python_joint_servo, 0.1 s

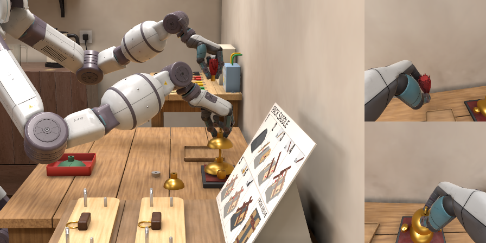R joints 54 30 -27 99 23 -73 62, 828 -192 160, 17 37 -91, 91 -41 0, 5, tips 21 41 153, 24 77 155, 9 55 79. L joints 71 31 -31 95 43 -76 46, 859 142 304, 4 -40 -91, -100 -9 -1, 0, tips 22 -45 152, 24 -74 154, 9 -56 78. Torso joints 466. Base. Camera 492 -1942 590, 12 97 -22, 99 -12 0
right.servo_j([0.945, 0.520, -0.468, 1.735, 0.393, -1.265, 1.084])
right.gripper.move(0.005)
right.move_thumb(0.021, 0.041, 0.153)
right.move_index(0.024, 0.077, 0.155)
right.move_middle(0.009, 0.055, 0.079)
left.servo_j([1.237, 0.542, -0.549, 1.667, 0.752, -1.329, 0.808])
left.gripper.move(0.000)
left.move_thumb(0.022, -0.045, 0.152)
left.move_index(0.024, -0.074, 0.154)
left.move_middle(0.009, -0.056, 0.078)
torso.move(0.466)
base.move(0.000, 0.000, 0.000)

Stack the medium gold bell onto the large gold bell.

right.servo_j([0.921, 0.518, -0.477, 1.713, 0.375, -1.221, 1.088])
right.gripper.move(0.000)
right.move_thumb(0.022, 0.049, 0.150)
right.move_index(0.025, 0.069, 0.152)
left.servo_j([1.236, 0.542, -0.549, 1.668, 0.752, -1.329, 0.809])
left.move_thumb(0.025, -0.065, 0.144)
left.move_index(0.027, -0.055, 0.147)
